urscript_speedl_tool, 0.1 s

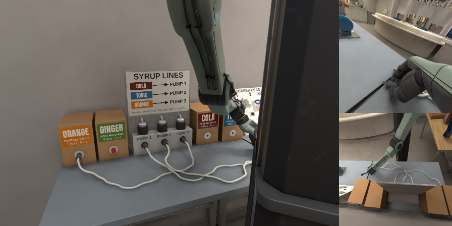R 445 417 868, 25 95 19, 69 -4 -73, 14, tips 19 40 148, 30 74 150, 8 73 148, -13 49 73. Base. Camera 438, 0 26 97, 100 1 0

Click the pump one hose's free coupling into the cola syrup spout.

speedl(in_tool([0.018, -0.008, -0.079, 0.08, 0.02, -0.21]), a=5)
rq_move(255)
set_thumb([0.000, 0.000, 0.000])
set_index([0.000, 0.000, 0.000])
set_middle([0.004, 0.012, 0.001])
set_ring([0.000, 0.001, -0.009])
set_base([0.000, 0.000, 0.00])
